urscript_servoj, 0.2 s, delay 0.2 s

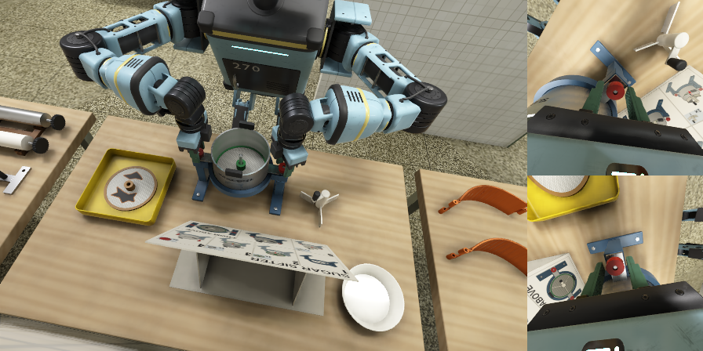R joints 124 33 -89 108 -83 93 164, 463 -121 153, -1 -1 -100, -100 -2 1, 39. L joints 125 35 -89 110 -83 92 -161, 462 128 154, 1 0 -100, 83 55 1, 39. Torso joints 397. Base. Camera 897 104 803, -52 -4 -85, -17 98 6
servoj([2.1643, 0.5803, -1.5468, 1.8929, -1.4485, 1.6296, 2.8708]) # right
rq_move(164) # right
servoj([2.1766, 0.6113, -1.5570, 1.9223, -1.4537, 1.6092, -2.8142]) # left
rq_move(164) # left
set_torso([0.397])
set_base([0.000, 0.000, 0.0000])

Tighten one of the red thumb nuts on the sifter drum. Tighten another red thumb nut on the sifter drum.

servoj([2.1403, 0.5801, -1.5115, 1.8907, -1.4587, 1.6555, 2.2555]) # right
servoj([2.2067, 0.6100, -1.5905, 1.9214, -1.4366, 1.5859, -2.2098]) # left
